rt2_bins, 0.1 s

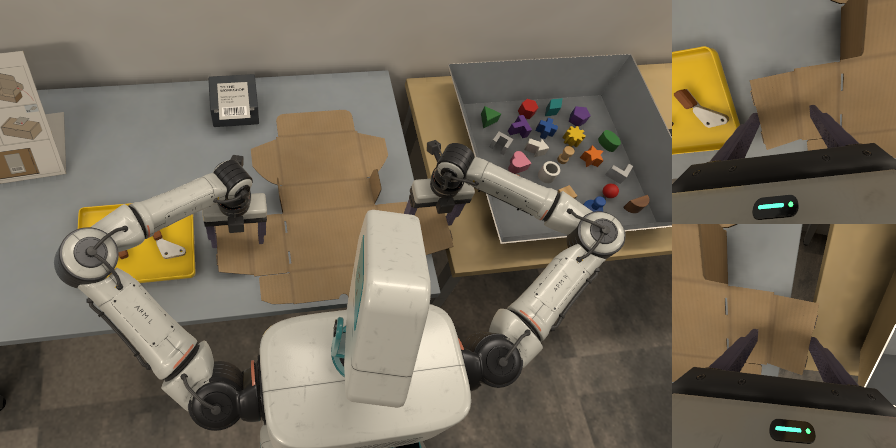R 433 -258 39, 0 -1 -100, -1 -100 1, 95. L 433 196 42, 0 3 -100, 0 -100 -3, 94. Base. Camera -154 149 1250, 44 -14 -89, -15 -99 8

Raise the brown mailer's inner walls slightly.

0 128 134 136 131 128 129 71 128 122 136 123 128 128 72 128 128 128
